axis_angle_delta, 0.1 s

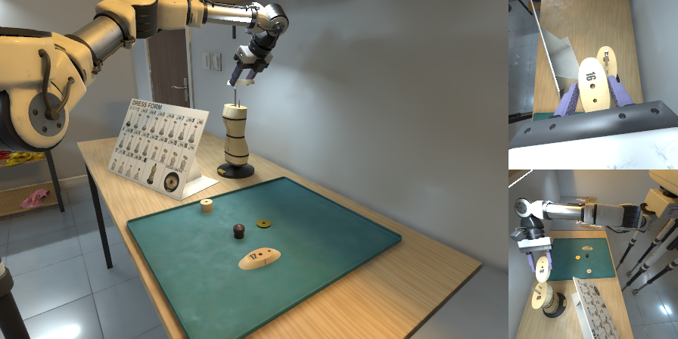R 822 316 356, -9 63 -77, 99 14 -1, 55. Base. Camera 280 -532 447, 54 76 -37, 82 -57 2

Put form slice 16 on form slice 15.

position: 2.2 4.7 0.3; rotation: 0.64 0.06 -0.76 6.6; gripper: 5.1
base: 0.0 0.0 0.0
